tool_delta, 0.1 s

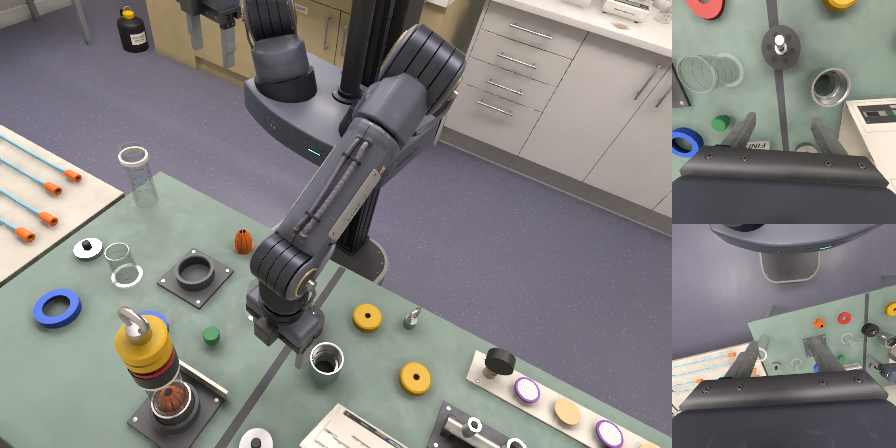R -179 393 748, 0 100 0, 79 0 -62, 74. L -10 670 318, 0 100 0, 78 0 -62, 80. Camera 762, 9 74 66, 99 -12 0

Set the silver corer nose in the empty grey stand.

R500500500 L502502499500500498500
